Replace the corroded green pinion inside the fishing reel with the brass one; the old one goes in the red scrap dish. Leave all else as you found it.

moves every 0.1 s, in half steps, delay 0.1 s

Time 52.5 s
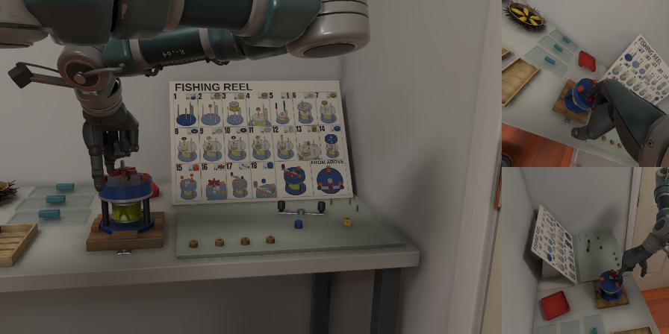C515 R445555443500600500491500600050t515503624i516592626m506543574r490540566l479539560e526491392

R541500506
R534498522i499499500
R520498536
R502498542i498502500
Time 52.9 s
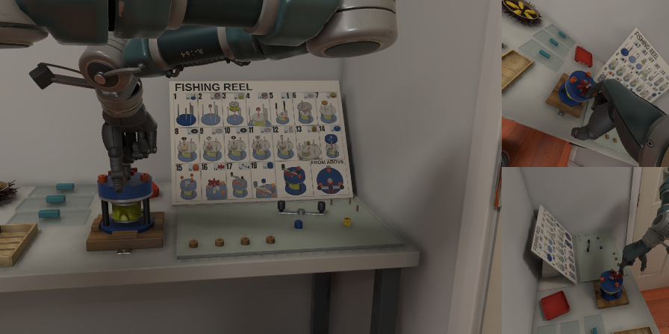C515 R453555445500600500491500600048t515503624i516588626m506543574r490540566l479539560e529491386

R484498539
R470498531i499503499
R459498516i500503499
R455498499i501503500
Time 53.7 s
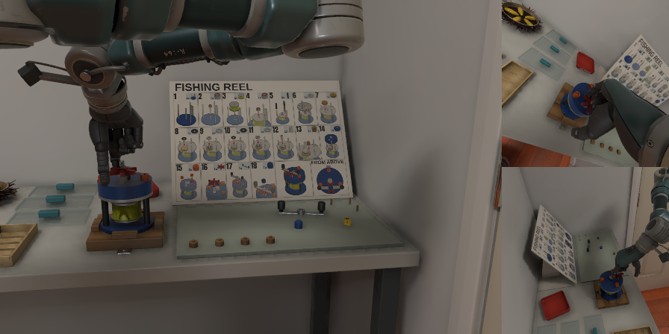C515 R443554449500600500491500600050t515503624i515593625m506543574r490540566l479539560e523492397

R519500458
R532500470i500497500
R539500488i500497500
R541498506
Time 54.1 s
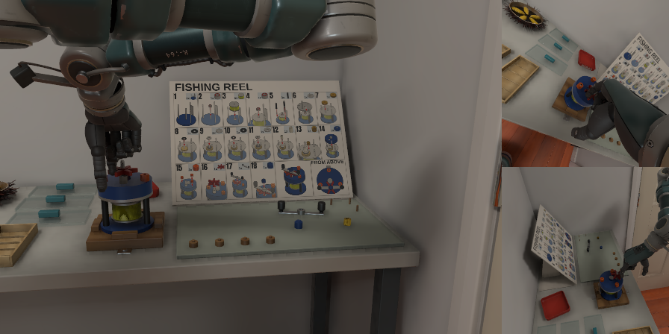C515 R447554442500600500491500600049t515503624i516591625m506543574r490540566l479539560e527492389

R533498524i499499500
R520498536
R502498542
R486498540i499502500e485496531
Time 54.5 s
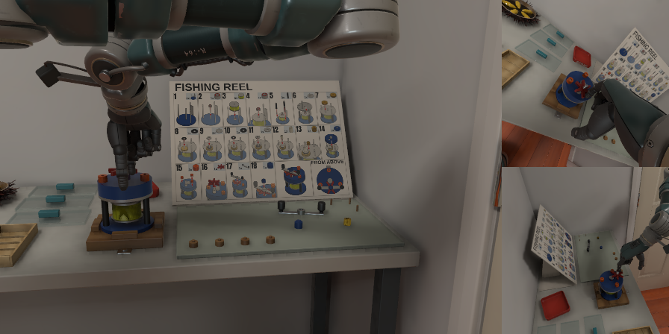C515 R453554447500600500491500600048t515503624i515588625m506543574r490540566l479539560e528491387

R469498529e482494540
R461500517i500503500
R472500506
hold
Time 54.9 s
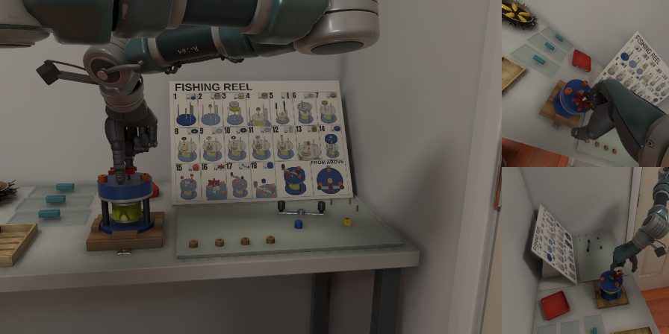C515 R448555453500600500491500600049t515503624i514590625m506543574r490540566l479539560e524491395

R499498497
hold
Rt500502500i501497500
R497500503t500505500i501495500
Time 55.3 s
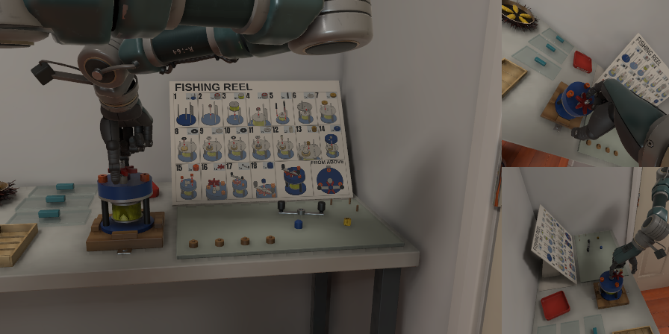C515 R448554453500600500491500600049t515503624i515591625m506543574r490540566l479539560e524491395

R496500505i500495500
R497500507t500504500i500495500
R497500507t500504500i500495500
R497500507t500504500i500495500
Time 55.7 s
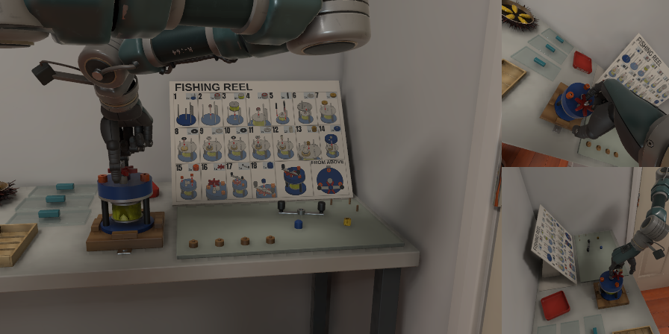C515 R447555454500600500491500600041t515508624i515584625m506543574r490540566l479539560e524491396

R497500507t500504500i500495500
R497500507t500504500i500495500
R497500507t500503500i500495500
R497500507t500504500i500495500
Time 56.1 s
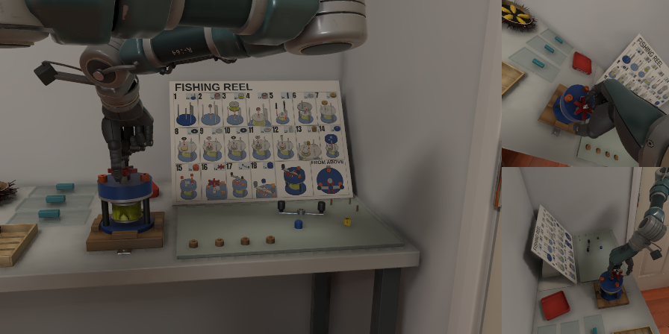C515 R447555456500600500491500600033t515513624i515577625m506543574r490540566l479539560e523491397

R498500506t500504500i500495500
R499500504t500504500i500495500
Rt500504500i500495500
Rt500504500i500495500
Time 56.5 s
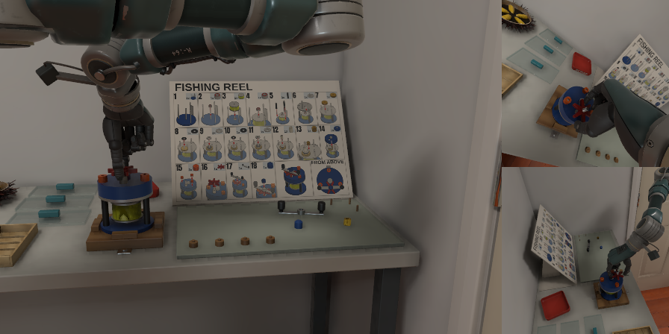C515 R447555458500600500491500600025t515517624i515571625m506543574r490540566l479539560e523491398

Rt500505500i500495500
Rt500505500i500495500
Rt500505500i500495500
Rt500505500i500499500
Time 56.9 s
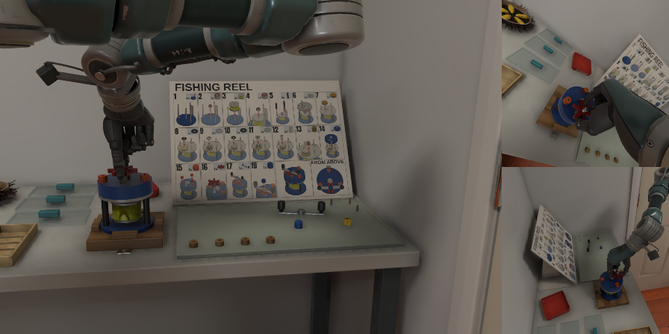C515 R447555458500600500491500600017t515523625i516566626m506543574r490540566l479539560e523491398

Rt500505500
Rt500503499i500494498l500500499
Rt500507498i501488497m500500498r500500498l500500498
Rt501511497i502484496m500500497r500500497l501500497
Rt501512497i502486496m500500497r500500497
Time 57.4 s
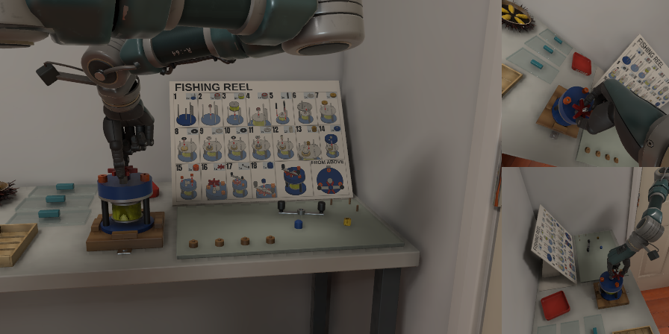C515 R447555458500600500491500600013t515526624i515564625m506543573r490540565l479539559e523491398

R498498495500498500500m500500497r500500497l501500497
R498496495500490500500m500500497r500500497
R497494497500482500500m500500497r500500497l500500498
R499494497500476500500m500500497r500500497l500500498
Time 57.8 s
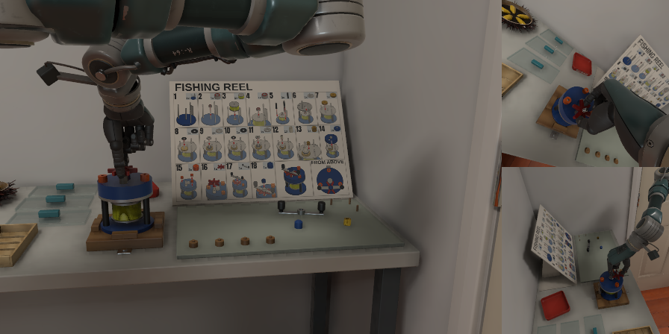C515 R447555458500600500487500599012t515527624i515563625m506543569r490540561l479539555e523491396

R499494497500474500500
R499494497500476500500m500500497r500501498l500501498
R497494497502478501500
R499494497502486501500
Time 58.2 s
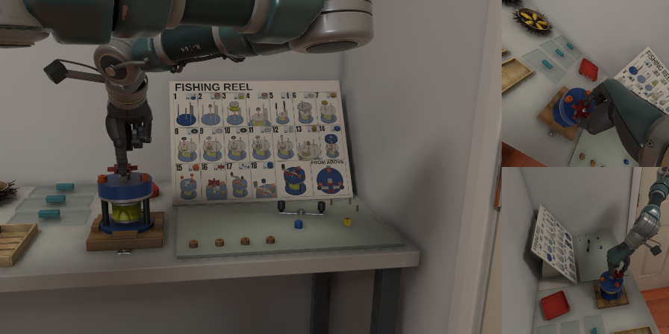C515 R447554458501600500470500595012t515526624i515563625m506544565r491540558l479540553e525490393

R499496497500494500500m500501498r499501499l500501499
hold
Rt501509498i502490497r500501499l500501499
Rt500507499i501492498m500501499r500501499l500501499
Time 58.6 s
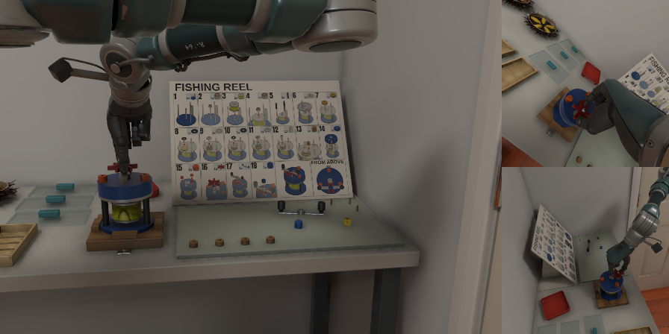C515 R447553458500600500466500594012t515526624i515563625m506545563r490541557l478541552e525490393

hold
Rr500501499
Rt501506498i501493498
Rt501505499i501495499m500499502r500501501l500500501
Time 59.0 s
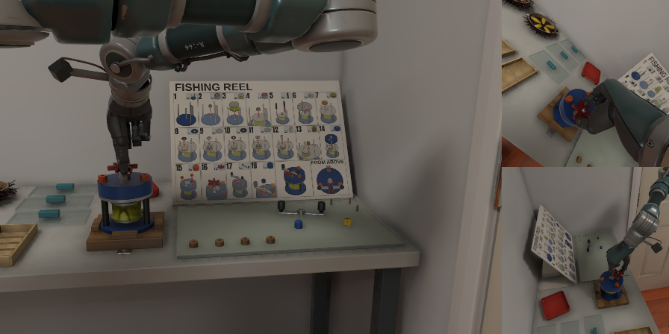C515 R447553458500600500466500594014t515526624i515563625m506545562r490542556l478542551e525490393

Rr500500502
Rt500505499m500499502l501499502
R497490497m500500502
R497482497
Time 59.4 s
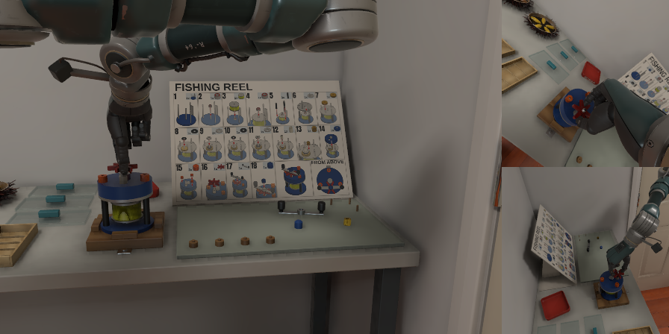C515 R447553458500600500466500594013t515526624i515564626m506544565r490542558l478541553e525490393

R497476497
R499474497
R499472497
R501472496
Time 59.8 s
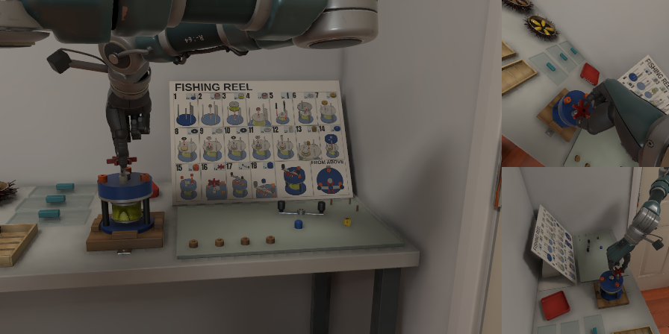C515 R447549458500600500466500594013t515526624i515564626m506544566r490542558l479541553e526489392

R517468496500504500500
R535464493500508500500
R562474486500516500500
R581492481500526500500
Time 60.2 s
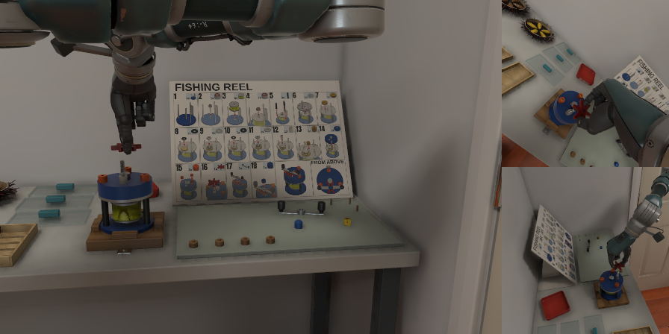C515 R452542457500600500469500595013t515526624i515564626m506544566r490542558l479541553e529488386

R591510483500532500500
R588522484500534500500
R580540485500536500500
R571556485501538498500
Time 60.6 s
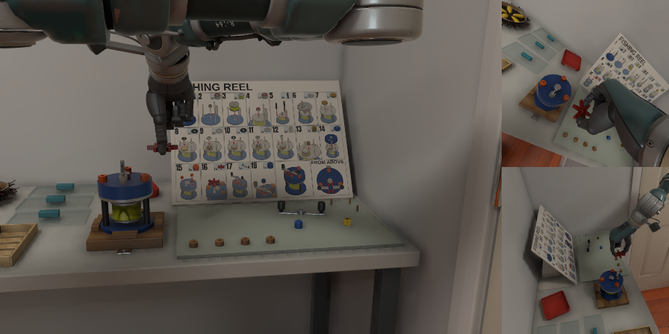C515 R470545454500600500491500600013t515526624i515564626m506544566r490542558l479541553e533489372

R562570486501536498500
R555576488500534500500
R550580488500532500500
R545582490500530500500
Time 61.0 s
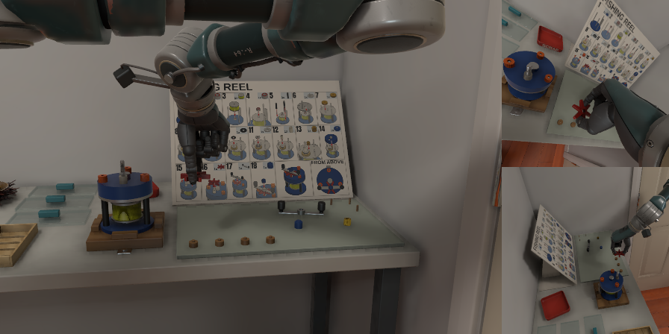C515 R483560451500600500516500599013t515526624i515564626m506544566r490542558l479541553e534490368

R532580491501520498500
R520572493501510498500
R509544495i501493498
R501516496
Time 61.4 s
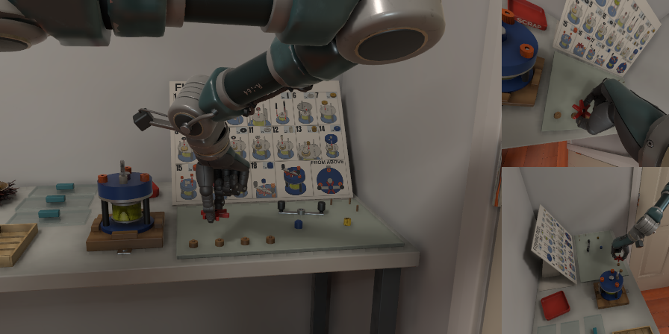C515 R490575450500600500528500596013t515526624i516564626m506544566r490542558l479541553e534491371

Rt501505499
hold
hold
R498498499
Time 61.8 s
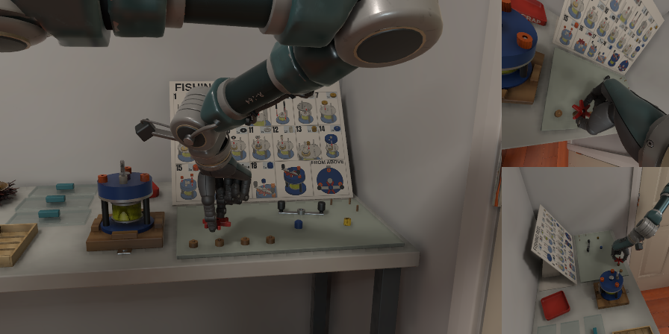C515 R490576450500600500528500596013t515526624i516563625m506544566r490542558l479541553e534491371

hold
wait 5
R501510498
R503522497
R503526497
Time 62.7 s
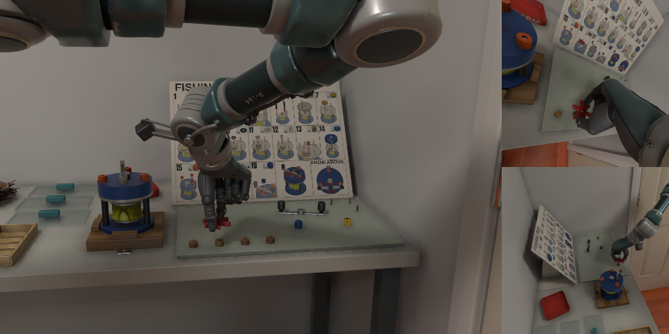C515 R490577450501600500528500596013t515526624i516563625m506544566r490542558l479541553e533492372

R501522496
R499514497
R499506497
R499500497
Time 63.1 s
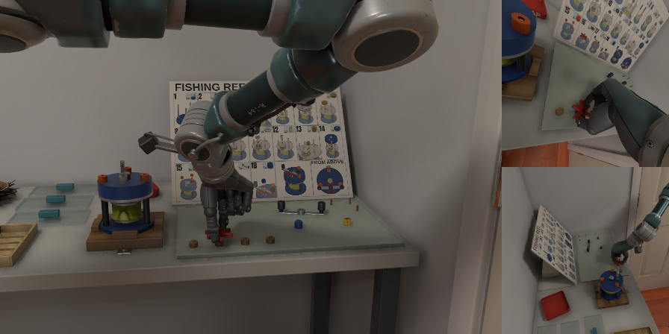C515 R491582450500600500528500596013t515526624i516563625m506544566r490542558l479541553e533492373

R499500497
R499502497
hold
hold
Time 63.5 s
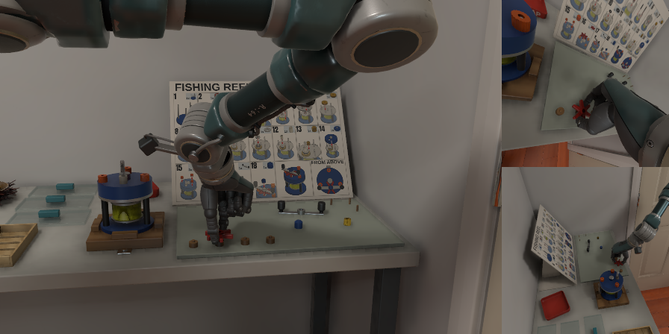C515 R491582450501600500528500596013t515526624i516563625m506544566r490542558l479541553e533492373

R499500497
hold
R498502499
hold
hold
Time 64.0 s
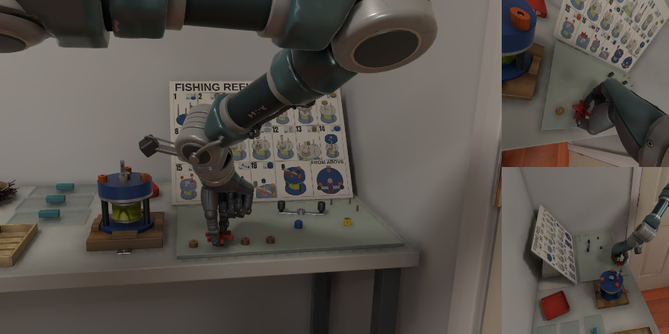C515 R491583450500600500528500596013t515526624i516563625m506544566r490542558l479541553e533493374

R499500497
R497502497
hold
R499500497
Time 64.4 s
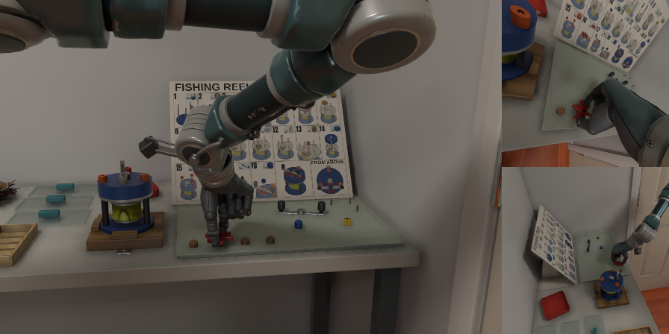C515 R491583450500600500528500596013t515526624i516563625m506544566r490542558l479541553e533493374

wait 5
Rt500503499i500497499
Rt499500500i500499500
Rt500499500i500501500
Rt500498500i500502500
Rt500498500i500502500
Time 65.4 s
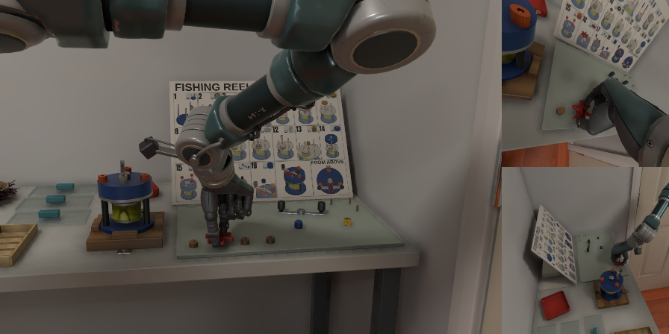C515 R491583450500600500528500596016t515524624i516565626m506544566r490542558l479541553e533493374

Rt500497500i500503500
Rt500494500i500509500m500500502r500499502l500500502
Rt500495500i499508500m500501504r500499505l500500503
Rt500499500m500500506r500500504l500500503
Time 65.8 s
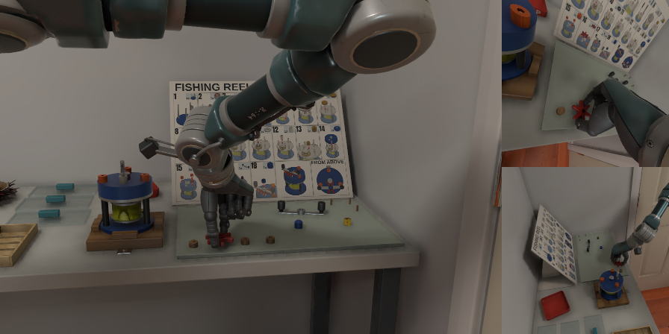C515 R491583450500600500528500596024t515519624i516571626m506544567r490542559l479541554e533493374

Ri500501500m500499505r499500503l500500503
Rm500499504r500500502
Rr500500502
Rr500500502l500499501
